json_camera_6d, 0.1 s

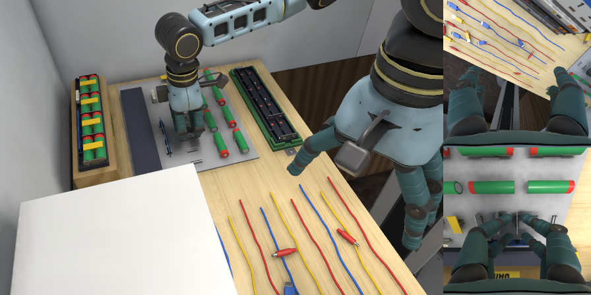R -75 -40 758, 0 69 73, 30 69 -65, 14, tips 19 -15 131, 19 15 131, -19 15 132, -19 -15 131. L 144 43 363, 0 69 73, -73 -49 47, 112, tips 19 66 131, 19 -66 131, -19 -66 131, -19 66 131. Base. Camera 561, 0 -69 -73
{"right": {"position": [-0.075, -0.040, 0.758], "rotation": [0.954, -0.216, 0.210, 0.301, 0.694, -0.654], "gripper": 0.014, "thumb": [0.019, -0.015, 0.131], "index": [0.019, 0.015, 0.131], "middle": [-0.019, 0.015, 0.132], "ring": [-0.019, -0.015, 0.131]}, "left": {"position": [0.144, 0.043, 0.363], "rotation": [-0.678, 0.533, -0.506, -0.735, -0.493, 0.466], "gripper": 0.112, "thumb": [0.019, 0.066, 0.131], "index": [0.019, -0.066, 0.131], "middle": [-0.019, -0.066, 0.131], "ring": [-0.019, 0.066, 0.131]}, "base": [0.000, 0.000, 0.000]}

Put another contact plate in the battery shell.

{"right": {"position": [-0.076, -0.034, 0.765], "rotation": [0.954, -0.216, 0.210, 0.301, 0.695, -0.653], "gripper": 0.014, "thumb": [0.019, -0.015, 0.131], "index": [0.019, 0.015, 0.131], "middle": [-0.019, 0.015, 0.132], "ring": [-0.019, -0.015, 0.131]}, "left": {"position": [0.144, 0.044, 0.363], "rotation": [-0.678, 0.533, -0.506, -0.735, -0.493, 0.466], "gripper": 0.112, "thumb": [0.019, 0.066, 0.131], "index": [0.019, -0.066, 0.131], "middle": [-0.019, -0.066, 0.131], "ring": [-0.019, 0.066, 0.131]}, "base": [0.000, 0.000, 0.000]}
